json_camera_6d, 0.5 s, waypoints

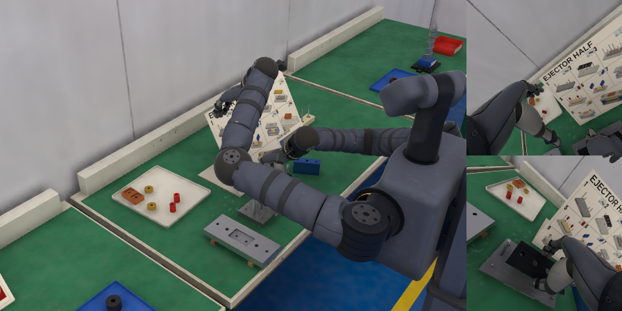R 120 83 1688, 0 83 55, -78 -35 52, 50, tips 15 13 125, 23 77 126, 6 78 125, -10 42 56, -22 41 51. L 15 -112 1606, 0 83 57, 77 36 -53, 96, tips 15 12 123, 21 -106 124, 4 -106 125, -13 -107 122, -28 -104 102. Base. Camera 1115, 0 -82 -57
{"right": {"position": [0.120, 0.083, 1.688], "rotation": [-0.622, 0.431, -0.654, -0.783, -0.347, 0.516], "gripper": 0.050, "thumb": [0.015, 0.013, 0.125], "index": [0.023, 0.077, 0.126], "middle": [0.006, 0.078, 0.125], "ring": [-0.010, 0.042, 0.056], "little": [-0.022, 0.041, 0.051]}, "left": {"position": [0.015, -0.112, 1.606], "rotation": [0.639, -0.435, 0.634, 0.769, 0.361, -0.528], "gripper": 0.096, "thumb": [0.015, 0.012, 0.123], "index": [0.021, -0.106, 0.124], "middle": [0.004, -0.106, 0.125], "ring": [-0.013, -0.107, 0.122], "little": [-0.028, -0.104, 0.102]}, "base": [0.000, 0.000, 0.000]}

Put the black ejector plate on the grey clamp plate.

{"right": {"position": [0.120, 0.120, 1.713], "rotation": [-0.622, 0.432, -0.653, -0.783, -0.346, 0.517], "gripper": 0.035, "thumb": [0.018, 0.051, 0.114], "index": [0.022, 0.057, 0.121], "middle": [0.005, 0.058, 0.119], "ring": [-0.010, 0.042, 0.056], "little": [-0.021, 0.041, 0.051]}, "left": {"position": [0.015, -0.112, 1.606], "rotation": [0.639, -0.435, 0.634, 0.769, 0.361, -0.528], "gripper": 0.096, "thumb": [0.015, 0.012, 0.123], "index": [0.021, -0.106, 0.124], "middle": [0.004, -0.106, 0.125], "ring": [-0.013, -0.107, 0.122], "little": [-0.028, -0.104, 0.102]}, "base": [0.000, 0.000, 0.000]}
